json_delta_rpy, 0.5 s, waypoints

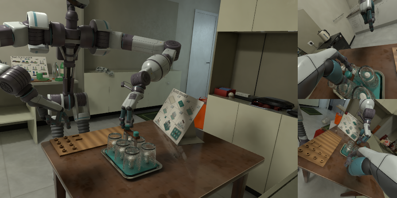R 567 -212 195, 0 -1 -100, -1 100 -1, 0, tips 44 96 117, 40 136 150, 7 50 80. L 592 140 177, 3 -5 -100, -72 69 -5, 0, tips 5 -45 153, 39 -73 155, 9 -55 87. Base. Camera 1494 -330 572, -81 53 -24, 53 85 7

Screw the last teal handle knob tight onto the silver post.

{"right": {"position": {"x": 0.4, "y": 0.3, "z": -0.1}, "thumb": {"thumb_x": 0.1, "thumb_y": -0.4, "thumb_z": 0.3}, "index": {"index_x": -0.1, "index_y": 0.0, "index_z": 0.0}, "middle": {"middle_x": 0.0, "middle_y": 0.0, "middle_z": -0.1}}, "left": {"position": {"x": 0.4, "y": -0.1, "z": -0.5}, "grip": 0.13, "thumb": {"thumb_x": 16.7, "thumb_y": 11.9, "thumb_z": 0.1}, "index": {"index_x": -15.7, "index_y": -10.9, "index_z": -0.1}, "middle": {"middle_x": 0.0, "middle_y": 0.0, "middle_z": -0.7}}, "base": {"forward": -0.4, "left": -0.5, "turn_left": 0.0}}
